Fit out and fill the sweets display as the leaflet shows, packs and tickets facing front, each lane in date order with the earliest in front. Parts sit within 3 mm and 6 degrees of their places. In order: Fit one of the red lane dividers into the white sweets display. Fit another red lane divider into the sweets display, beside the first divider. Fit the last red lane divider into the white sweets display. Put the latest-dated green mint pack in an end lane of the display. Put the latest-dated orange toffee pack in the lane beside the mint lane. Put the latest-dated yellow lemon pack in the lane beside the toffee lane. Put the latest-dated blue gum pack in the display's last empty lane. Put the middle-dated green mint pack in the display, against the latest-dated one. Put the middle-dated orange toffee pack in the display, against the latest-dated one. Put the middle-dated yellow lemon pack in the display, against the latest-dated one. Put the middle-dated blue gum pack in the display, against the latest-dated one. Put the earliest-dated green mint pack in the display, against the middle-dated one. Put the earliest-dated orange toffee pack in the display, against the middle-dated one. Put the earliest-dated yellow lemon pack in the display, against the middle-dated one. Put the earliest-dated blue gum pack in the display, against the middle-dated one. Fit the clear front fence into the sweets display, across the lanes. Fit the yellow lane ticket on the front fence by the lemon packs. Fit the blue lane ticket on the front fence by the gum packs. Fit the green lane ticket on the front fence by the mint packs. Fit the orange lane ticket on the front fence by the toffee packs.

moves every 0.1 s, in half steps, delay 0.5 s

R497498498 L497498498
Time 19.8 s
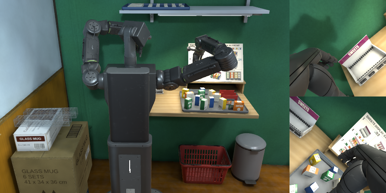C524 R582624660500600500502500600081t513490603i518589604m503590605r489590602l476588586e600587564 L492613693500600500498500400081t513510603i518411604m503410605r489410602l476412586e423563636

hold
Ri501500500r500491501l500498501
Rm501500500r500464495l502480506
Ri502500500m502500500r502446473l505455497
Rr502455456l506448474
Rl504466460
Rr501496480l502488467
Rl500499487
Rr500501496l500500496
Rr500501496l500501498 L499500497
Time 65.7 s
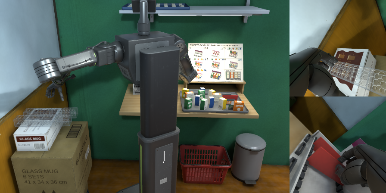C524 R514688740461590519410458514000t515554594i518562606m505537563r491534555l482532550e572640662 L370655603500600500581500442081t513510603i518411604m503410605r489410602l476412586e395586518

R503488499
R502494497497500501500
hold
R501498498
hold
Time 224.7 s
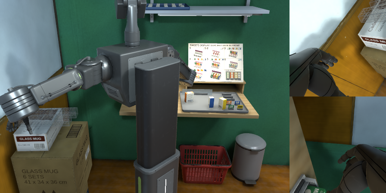C524 R489668701495561579402483507048t513498604i513581605m505537562r492534556l482533550e563630611 L359655510500600500593500462081t513510603i518411604m503410605r489410602l476412586e403586433

R604516471473608504500e223540440
R604520463471610507500e265498480
R604518463472610510500e323474517
R606512467474610514500e386466542
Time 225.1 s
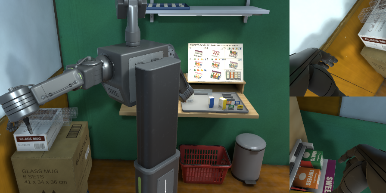C524 R508667706521550584413471539049t512498604i513581605m505537562r492534556l482533550e546650592 L359655510500600500593500462081t513510603i518411604m503410605r489410602l476412586e403586433

R609506470479610517500e444468562
R612500473485610519500e477466578
R616498474488612521500e489460592
R618496475493610522500
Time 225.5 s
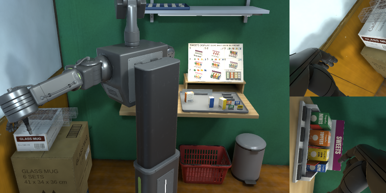C524 R526670701560562551451477584049t512498604i513581605m505537562r492534556l482533550e509655586 L359656510500600500593500462081t513510603i518411604m503410605r489410602l476412586e403586433

R618496475494610523500
R619498473498608525500e522432615
R620498472501608524500e534420619
R615498471505608525500e542404622
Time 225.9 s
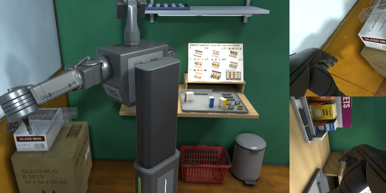C524 R545672695569572504510485598049t512498604i513581605m505537562r492534556l482533550e503649597 L359655510500600500593500462081t513510603i518411604m503410605r489410602l476412586e403586433

R607502473508602524500e555396616
R588516477507582519500e563410590
R564530483506556513500e563436561
R538528489504532508500
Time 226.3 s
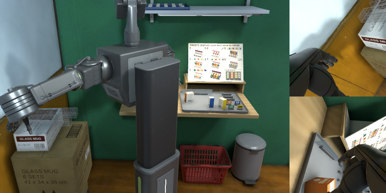C524 R563672690549580466566492575049t512498604i513581605m505537562r492534556l482533550e506640615 L359655510500600500593500462081t513510603i518411604m503410605r489410602l476412586e403586433

hold
hold
hold
hold
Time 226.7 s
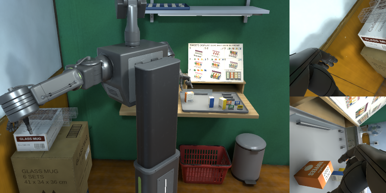C524 R578675685518586452594499534049t512498604i513581605m505537562r492534556l482533550e515625631 L359655510500600500593500462081t513510603i518411604m503410605r489410602l476412586e403586433

hold
R502520497e504500501
R501538496500498500500e512500501
R501536496e512500501
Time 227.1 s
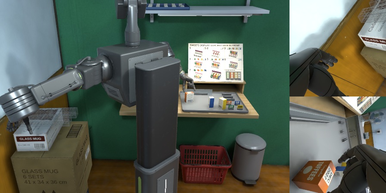C524 R580677685514587452596500528049t512498604i513581605m505537562r492534556l482533550e518624632 L359655510500600500593500462081t513510603i518411604m503410605r489410602l476412586e403586433

R501522498e507500500
Re504500501
hold
hold
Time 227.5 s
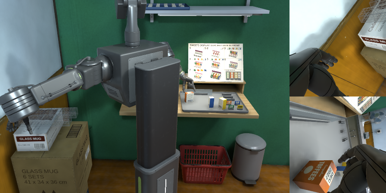C524 R580680685514587452596500528049t512498604i513581605m505537562r492534556l482533550e519624632 L359655510500600500593500462081t513510603i518411604m503410605r489410602l476412586e403586433

hold
Rt500505500i500494500
Ri500489500
Rt500505500i500495500
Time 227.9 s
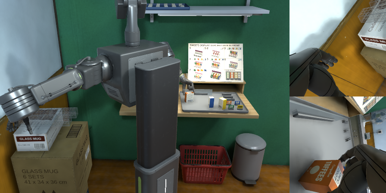C524 R580683685514587452596500529049t512498604i513581605m505537562r492534556l482533550e520624633 L359655510500600500593500462081t513510603i518411604m503410605r489410602l476412586e403586433

Rt500505500i500495500
Rt500505500
hold
Ri500496500
Rt500507500i500491500m500500498r500500498l501500499
Rt501513500i501486499m500500497l501500498
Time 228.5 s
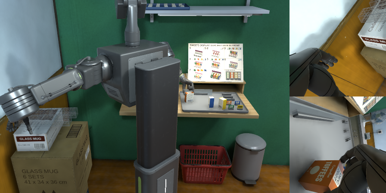C524 R580683685514587452596500529039t512504604i513573605m505537562r492534556l482533550e520624632 L359655510500600500593500462081t513510603i518411604m503410605r489410602l476412586e403586433

Rr500500497
Rt501515499i501485499m500500497l501500498
Rm500500497r500500498l500500498
Rr500500498
Rm500500497r500500498l500500498
hold
Rm500500498r500500498l500501498
Rm500500498r500500498
hold
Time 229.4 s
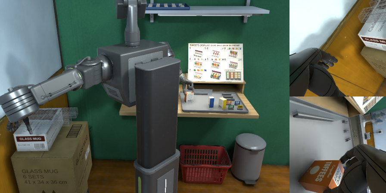C524 R580683685514587452596500529036t512506604i513571605m505537557r492534552l482533547e520624632 L359655510500600500593500462081t513510603i518411604m503410605r489410602l476412586e403586433

R501494498m500501498r500501498l500501498
R501484498
R501472498
R501464498
R501466498r500501499
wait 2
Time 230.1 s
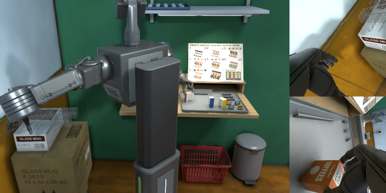C524 R580682685514587452596500529036t513506604i513571605m505537553r492534548l482535544e519623633 L359655510500600500593500462081t513510603i518411604m503410605r489410602l476412586e403586433

hold
R501498498
hold
B500499500
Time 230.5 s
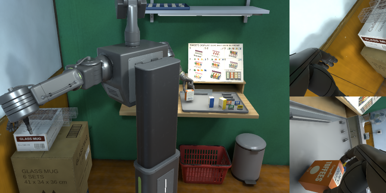C524 R580677685514587452596500529036t513506604i512571605m505538553r492535547l482535543e517623633 L359655510500600500593500462081t513510603i518411604m503410605r489410602l476412586e403586433

B501491499
B503477496
B505463494
B506455493
B506453493
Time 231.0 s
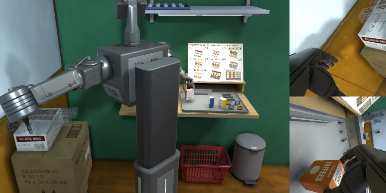C524 R580677685514587452596500529036t513506604i512571605m505538553r492535547l482535543e517623633 L359655510500600500593500462081t513510603i518411604m503410605r489410602l476412586e403586433

B505459494
B504471496
R492488487501500498500 B502487498
hold
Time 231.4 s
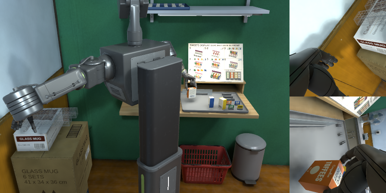C524 R589676692514587452596500528036t513506604i512571605m505538553r492535547l482535543e528622644 L366656520501600500592500461081t513510603i518411604m503410605r489410602l476412586e411586446

hold
hold
hold
Rt499514499r499501500
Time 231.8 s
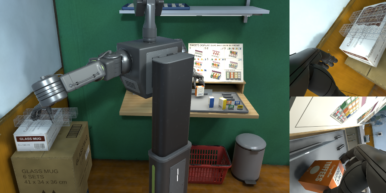C524 R603678704512586451596501526036t513506604i512571605m505538553r492535547l482535543e537623653 L378655536500600499591500460081t513510603i518411604m503410605r489410602l476412586e419586457

R503502502
hold
hold
hold
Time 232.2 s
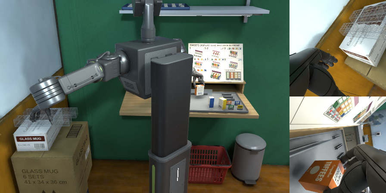C524 R602676702513587452597500526036t513506604i512571605m505538553r492535547l482535543e537623653 L376656534501600500592500460081t513510603i518411604m503410605r489410602l476412586e418586456

hold
hold
R493484500e483492503
R483472501501494498500e459486504
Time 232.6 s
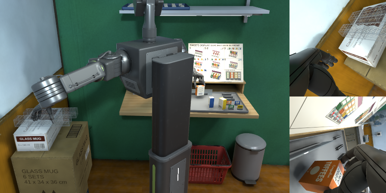C524 R602677703513586452596500526036t511506604i512571605m505538553r491536547l482535543e537623653 L377655535500600500591500460081t513510603i518411604m503410605r489410602l476412586e418586456

R463468502503474495500t502514499
R444476501507450490500
R418480503511426483500e366548423
R400480503514412478500e361556395
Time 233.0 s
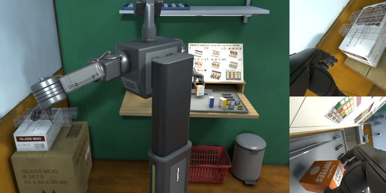C524 R602677703513587452596500526036t511506604i512571605m505538553r491536547l482535543e537622653 L377655535500600500592500460081t513510603i518411604m503410605r489410602l476412586e418586456

R386480501519404479500e384572367
R382478500522400481500e429592344
R384478502526398483500e488612331
R384482504528396487500e552620328
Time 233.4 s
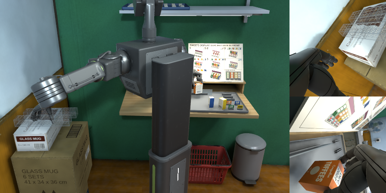C524 R596673704523587457591497542036t512506604i512571605m505538553r491536547l482535543e521625648 L377655535500600500592500460081t513510603i518411604m503410605r489410602l476412586e418586456

R383486506527394492500e613616338
R380490507527394496500e671600359
R380494507516394501500e710570398
R379496508505396503500e734536445
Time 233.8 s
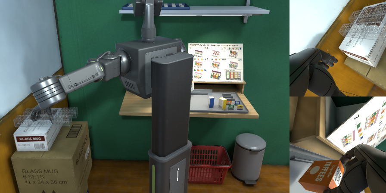C524 R581670705547586481561484577036t513506604i512571605m505538553r491536547l482535543e507634632 L376656535500600500592500460081t513510603i518411604m503410605r489410602l476412586e418586456

R382500508492400502500e736498499
R384502509481402497500e709470541
R388504509477404492500e669448572
R388500512476406486500
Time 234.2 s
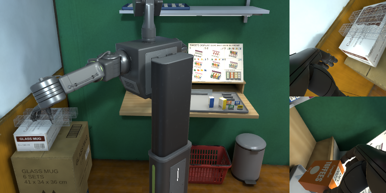C524 R563665708552582524509467594036t513506604i512571605m505538553r491536547l482535543e520652606 L376656535500600500592500460081t513510603i518411604m503410605r489410602l476412586e418586456

R390498513478408483500t499514499
R393496515482408481500
R395496517486408478500
R398496519488410478500e509424616
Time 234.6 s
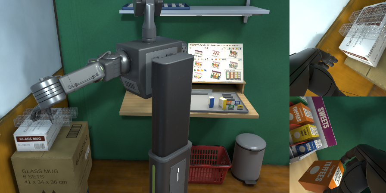C524 R543664712533581548458467585036t513506604i512571605m505538553r491536547l482535543e554656602 L376655535500600500591500460081t513510603i518411604m503410605r489410602l476412586e418586457

R412498520492412476500e484432607
R428502524496420478500e462444593
R446516538498442484500
R459528547
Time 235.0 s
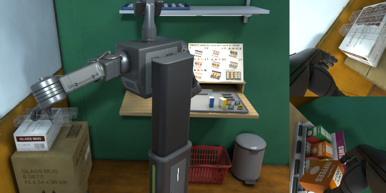C524 R521663715513585551415484550036t511506604i512571605m505538553r491536547l482535543e573642623 L376655535500600500592500460081t513510603i518411604m503410605r489410602l476412586e418586457

R476528539t502514499
hold
R499506509
hold
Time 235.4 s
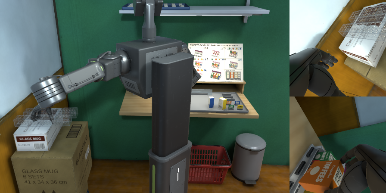C524 R505664719501586550400498505036t511506604i512571605m505538553r491536547l482535543e568633638 L376655535500600500591500460081t513510603i518411604m503410605r489410602l476412586e418586457

hold
hold
R506512521498498506500
R508526539499498512500
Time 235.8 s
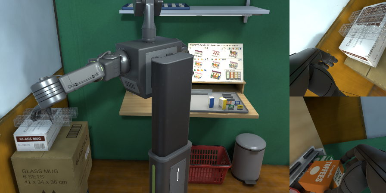C524 R501668725498587550400500496036t512506604i512571605m505538553r491536547l482535543e562632642 L376655535500600500591500460081t513510603i518411604m503410605r489410602l476412586e418586456

R508548539499498512500
R502562526
R501560510500500500500
R499548502501500496500
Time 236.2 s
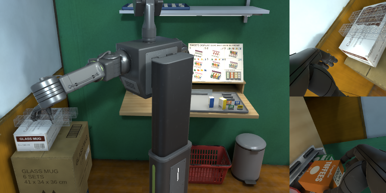C524 R501668725498587550400500496036t512506604i512571605m505538553r491536547l482535543e561631643 L376655535500600500592500460081t513510603i518411604m503410605r489410602l476412586e418586456

hold
hold
R501504498
hold
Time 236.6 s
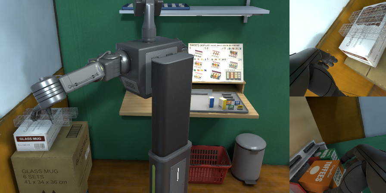C524 R501676731492587549400494495036t512506604i512571605m505538553r491536547l482535543e555631645 L376655535500600500592500460081t513510603i518411604m503410605r489410602l476412586e418586456

hold
hold
Rt500507500i501493500
Rt501500500i500499500
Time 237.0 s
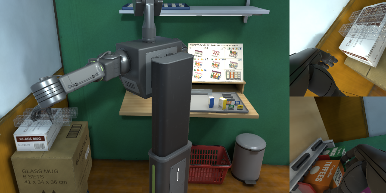C524 R501681731494587549400496495036t512506604i512571605m505538553r491536547l482535543e553632645 L376655535500600500592500460081t513510603i518411604m503410605r489410602l476412586e418586456

Rt500499500i500501500
Rt500498500i500502500
Rt500498500i500502500
Rt500497500i500502500
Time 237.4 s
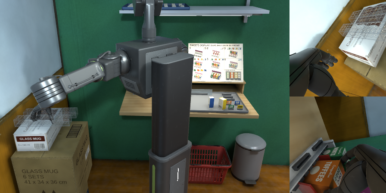C524 R501681731494587549400496495036t512506604i512571605m505538553r491536547l482535543e553632645 L376655535500600500592500460081t513510603i518411604m503410605r489410602l476412586e418586456

Ri500503500
hold
hold
hold
